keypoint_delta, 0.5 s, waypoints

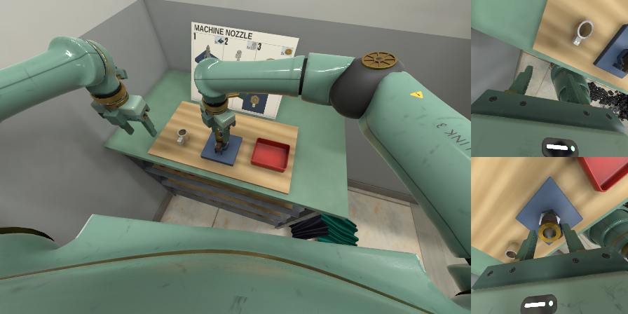R -53 435 335, 0 100 0, 67 0 -74, 52. L -290 384 306, -1 100 0, 99 1 -11, 64. Base. Camera 547, 0 87 49, 100 0 0

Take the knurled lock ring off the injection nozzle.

R500501500504499469496499533 B500500500
